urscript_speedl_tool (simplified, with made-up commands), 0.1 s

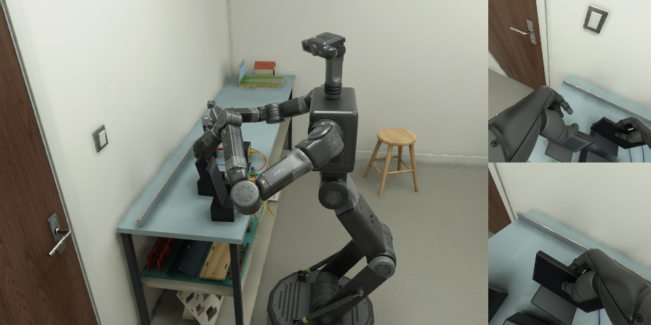R -227 917 1731, 12 94 -30, -97 18 17, 5, tips 15 37 124, 21 58 126, 3 56 125, -13 55 122, -28 54 109. L -195 746 1502, -10 72 69, 85 -30 43, 11, tips 15 -28 125, 15 -65 125, 6 -44 75, -10 -40 66, -21 -39 60. Base. Camera 1078, -2 47 88, 100 5 0

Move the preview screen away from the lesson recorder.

right: speedl(in_tool([0.003, -0.015, -0.004, -0.12, 0.00, -0.01]), a=5)
right: rq_move(255)
right: set_thumb([0.000, 0.000, 0.000])
right: set_index([0.000, 0.000, 0.000])
right: set_middle([0.000, 0.000, 0.000])
right: set_ring([0.000, 0.000, 0.000])
right: set_little([0.000, 0.000, 0.000])
left: speedl(in_tool([0.000, 0.000, 0.000, 0.00, 0.00, 0.00]), a=5)
left: rq_move(227)
left: set_thumb([0.000, 0.000, 0.000])
left: set_index([0.000, 0.000, 0.000])
left: set_middle([0.000, 0.000, 0.000])
left: set_ring([0.000, 0.000, 0.000])
left: set_little([0.000, 0.000, 0.000])
set_base([0.000, 0.000, 0.00])
